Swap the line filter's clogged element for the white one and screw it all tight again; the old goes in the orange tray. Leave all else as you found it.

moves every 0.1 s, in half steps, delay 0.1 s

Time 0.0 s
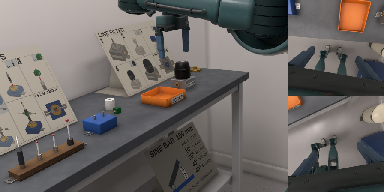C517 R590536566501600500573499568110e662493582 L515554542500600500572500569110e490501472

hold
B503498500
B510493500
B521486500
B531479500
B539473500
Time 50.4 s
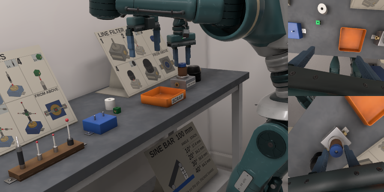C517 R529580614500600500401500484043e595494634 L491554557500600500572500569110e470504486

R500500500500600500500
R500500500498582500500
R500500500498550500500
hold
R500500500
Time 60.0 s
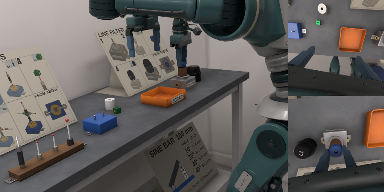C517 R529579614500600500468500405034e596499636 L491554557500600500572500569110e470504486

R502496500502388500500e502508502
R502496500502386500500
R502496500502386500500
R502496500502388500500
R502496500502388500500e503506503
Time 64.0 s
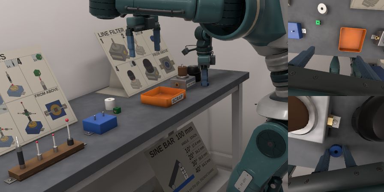C517 R553603617500600500523500597033e615517644 L491554557500600500572500569110e470504486

R500484500500502500500 L535518551
R500464500500504500500 L546524568500500500492
R500440500500510500500 L552528578
R503422505500516500500 L555528582500500500491
R515414514500522500500 L557528583
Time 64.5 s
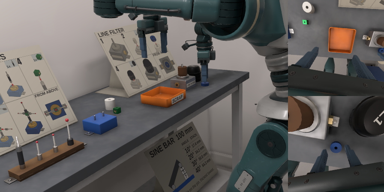C517 R553594617500600500529500596047e618511645 L502559573500600500572500569087e472505508

R529418527500526500500 L557528583502500500491
R547438546500526498500 L556528585e539504591
R562460559500524498500e584480499 L556528585502500500492e545506590
R571476568500524500500e594488495 L555528584
R573480568500522500500e592496490 L555528582500500500493
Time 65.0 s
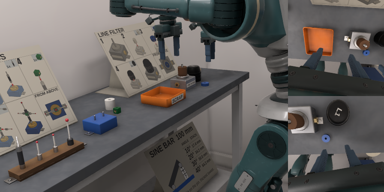C517 R565577627500600500549500587047e638504645 L517567596500600500572500570066e483508533

R573484568500522500500e589504486 L552528576
R573484568500522498500 L546522568502500500497
R566484562500520498500 L532516550
R555484554500518500500 L519510533
R541488538500514500500 L509506514
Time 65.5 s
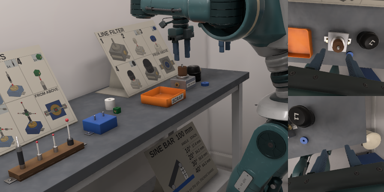C517 R583573644500600500565500576047e658506640 L529573613500600500572500570056e496511547

R527492525500508498500 L503502505
R513496513
hold
hold
hold
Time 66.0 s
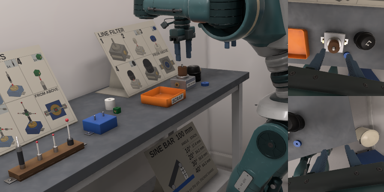C517 R588571649500600500569500572047e662507639 L529573614500600500572500570056e496512548

L495512497
L489526495
L489544495
L495552497
L498550498
L500538500
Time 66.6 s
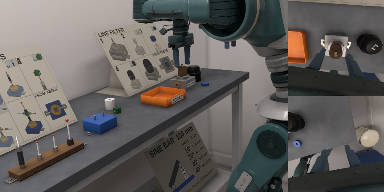C517 R588571649500600500569500572047e662507639 L528583613500600500572500570056e495517547

L500524500
L500512500
hold
hold
L500500500500500500475
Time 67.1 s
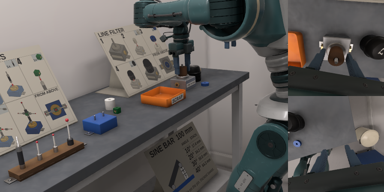C517 R588571649500600500569500572047e662507639 L527587613500600500572500570056e496519547

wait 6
L500500500500500500490
hold
hold
hold
hold
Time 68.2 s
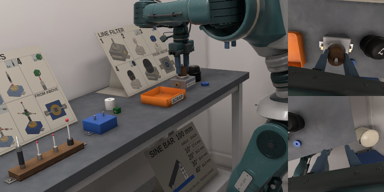C517 R588571649500600500569500572047e662507639 L527587613500600500572500570038e496519547

L500482500
L500462500
L500442500
L499434496
L489432483500502500500
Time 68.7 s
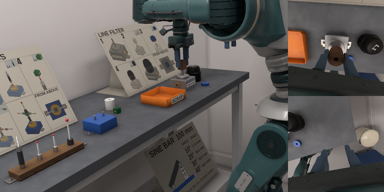C517 R588571649500600500569500572047e662507639 L527576613500600500572500570038e495513547

L477442464
L465466439498502500500
L455488418498502500500
L449502408
L447502408500502500500
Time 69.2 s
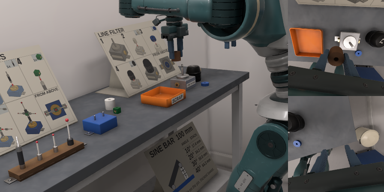C517 R588571649500600500569500572047e662507639 L518568596500600500573500568038e482509531

L447504408498504500500
L451510411498504500500
L456532422
L463556436498502500500
L478574462498504500500
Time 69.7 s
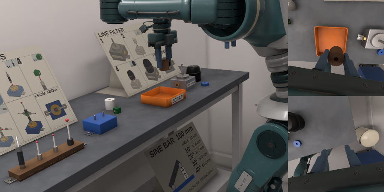C517 R588571649500600500569500572047e662507639 L506575575500600500575500566038e472512509

L491578484e498530491
L498562498
L500540500
L500518500
hold
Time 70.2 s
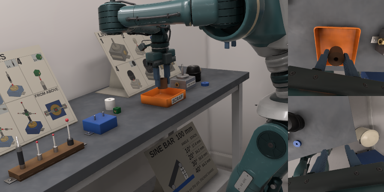C517 R588571649500600500569500572047e662507639 L505588573500600499576500565038e472517508

hold
L502518500
L500538500
L500550500
L500548500502500500500
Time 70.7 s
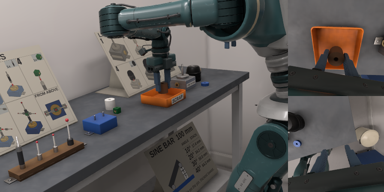C517 R588571649500600500569500572047e662507639 L505594573500600499576500565038e472520509

L500534500
L500518500
L500506502
L500502500
hold
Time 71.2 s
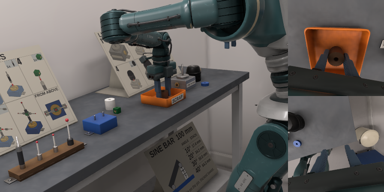C517 R588571649500600500569500572047e662507639 L505600573500600500576500565038e472524509

hold
L500500500500500500515
hold
hold
hold
L500498500
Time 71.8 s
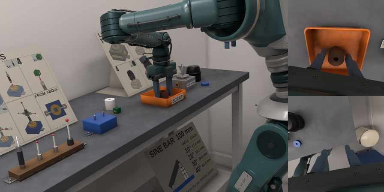C517 R588571649500600500569500572047e662507639 L505600573500600500576500565053e472524509

L500482500
L496462499
L484444496500498500500
L469438493498496500500
L437458490498496500500
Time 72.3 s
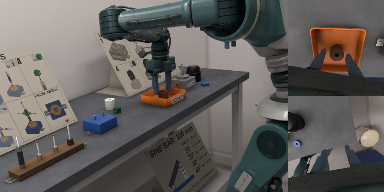C517 R588571649500600500569500572047e662507639 L504593572500600500575500566053e472520507

L409486483500494500500
L396500478500494500500
L394504478500494500503
L394504480500494500500e497492469
L396504480500494500500e498492473
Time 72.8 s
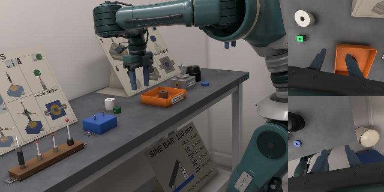C517 R588571649500600500569500572047e662507639 L478588567500600500572500570056e470517495

L402502482500494502500
L414502482500494502500
L435500487
L457502492500498500500
L480500497
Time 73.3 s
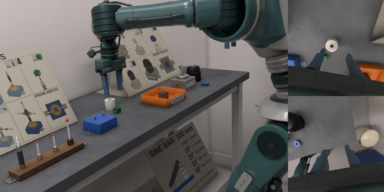C517 R588571649500600500569500572047e662508639 L456589563500600500569500573056e469517492

hold
L500500500
hold
L500504500
L498520500
L498536500
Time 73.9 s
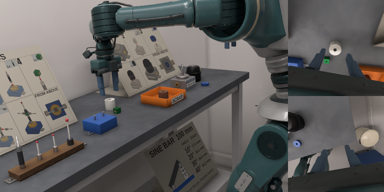C517 R588571649500600500569500572047e662508639 L455589563500600500568500573056e469518492

L498550498
L498552498
L498540498
L500520500
hold
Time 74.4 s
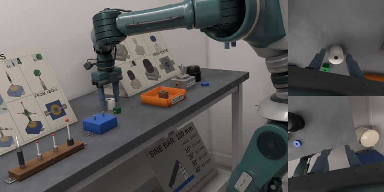C517 R588571649500600500569500572047e662508639 L454600562500600500568500573056e470522493

hold
L500500500
hold
L500500500500500500475
hold
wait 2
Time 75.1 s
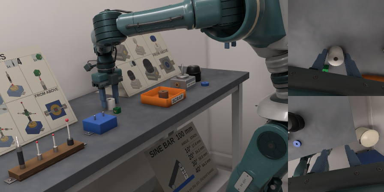C517 R588571649500600500569500572047e662508639 L454601563500600500568500573042e470523494

hold
hold
hold
L500500500500500500490
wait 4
L500482500
L500460500
L498434500
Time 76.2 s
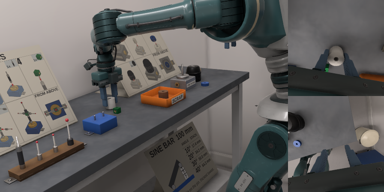C517 R588571649500600500569500572047e662508639 L454598563500600500568500573038e470522493

L500416500
L502402502
L511402507
L533418524e501462513
L557442540e503466533
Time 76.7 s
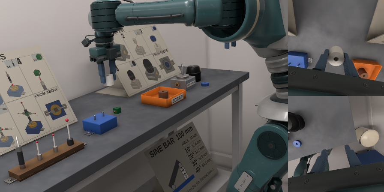C517 R588571649500600500569500572047e662508639 L456575564500600500568500573038e469514490

L576470552e503482548
L583492558e505494557
L587500561
L587504559
R500500500 L587502561
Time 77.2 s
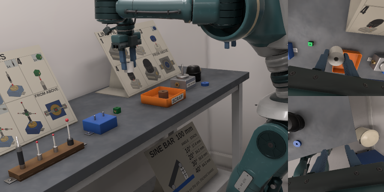C517 R588571649500600500569500572047e661507639 L477570578500600500568500573038e471509503

L587502561
L587502561
L585502559
L585502559
L587502559
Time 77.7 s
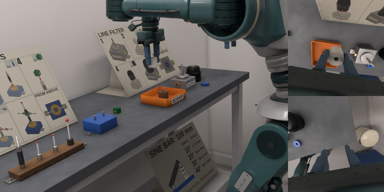C517 R588571649500600500569500572047e661507639 L502571596500600500568500573038e478510525

L585502560
L585502559
L580502555
L569500549
L551500536
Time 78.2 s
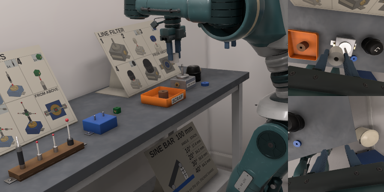C517 R588571649500600500569500572047e661507639 L521571609500600499568500573038e489510541

L532500522
L514500509
L503500503
hold
hold
L500512500e502500502
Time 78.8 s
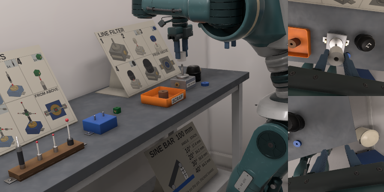C517 R588571649500600500569500572047e661507639 L527571613500600500568500573038e495511547

L500522500e502506502
L500524500e502510502
L500524500e500512500
L502530500e502514502
L502538500
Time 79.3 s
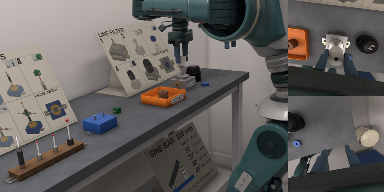C517 R588571649500600500569500572047e661507639 L527577614500600500568500573038e495513547

L500542500
L500544500
L500532500
L500518500
L500506500
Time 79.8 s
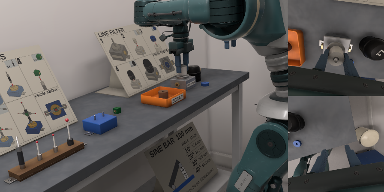C517 R588571649500600500569500572047e661507639 L527587613500600500568500573038e496518548

L500502500
hold
hold
L500502500500500500517
hold
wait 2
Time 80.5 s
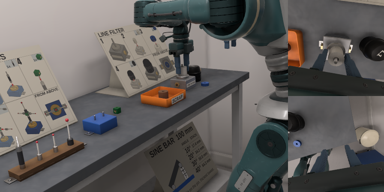C517 R588571649500600500569500572047e661507639 L527587613500600500568500573053e496518548

hold
hold
R493504494 L500490500
R483508484500496500500 L500472500
R466514468500492500500 L498452500
R451522454500488500500 L498436498
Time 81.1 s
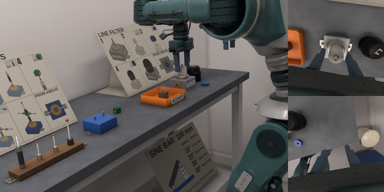C517 R585573646500600500567500574047e658506640 L527582613500600500568500573055e495516547

R439528443500486500500 L488436481
R432528437500484502500e426494518 L470450452
R431530433500484502500 L451468427
R429530432500484500500 L444482415e438480420
R431532435500482500503 L444490413
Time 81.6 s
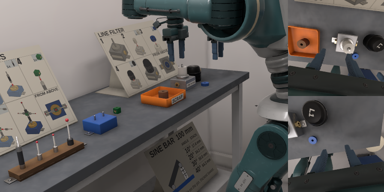C517 R569580631500600500557500582047e642506644 L520570602500600500568500573055e487510539

R432536437500482500500 L442496411
R443546446500482502500 L442496411
R456556459500484502500 L442494411
R475554476500488500500 L444494411
R488542489500490500500 L444494411
